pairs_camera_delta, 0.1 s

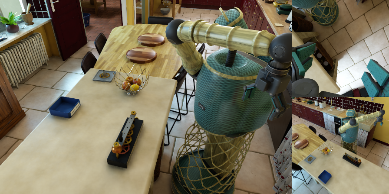R 414 37 777, 0 79 61, 44 55 -71, 110. Base. Camera 1037, 0 -79 -61

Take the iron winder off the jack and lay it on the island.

position x=-40 y=+5 z=+22 rotation rx=-0.5 ry=+7.1 rz=+5.5 grip=-40 | base forward=+0 left=+0 turn_left=+0.0
